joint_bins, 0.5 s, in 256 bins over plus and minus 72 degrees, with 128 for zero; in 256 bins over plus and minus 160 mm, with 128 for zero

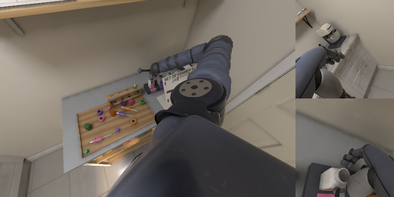R joints 62 89 -97 104 33 -52 98, 422 -564 118, 1 -1 -100, 63 -78 1, 49, tips 15 15 124, 24 79 126, 7 79 125, -10 41 65, -21 39 59. L joints 47 110 -46 141 44 -56 78, 429 419 386, 32 11 -94, -88 -32 -34, 96, tips 15 12 123, 21 -106 124, 4 -106 125, -13 -107 122, -28 -104 102. Torso joints 852. Base. Head -54 55. Camera 92 -58 702, 34 -46 -82, -81 -59 0

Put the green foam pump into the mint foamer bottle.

132 134 134 134 135 123 119 129 128 128 128 128 128 128 128 128 128 128 128 128 128 128 128 128 128 128 128 128 128 128 255 128 128 128 128 128 128 128 128 128 128 128 128 128 128 128 128 128 128 128 128 128
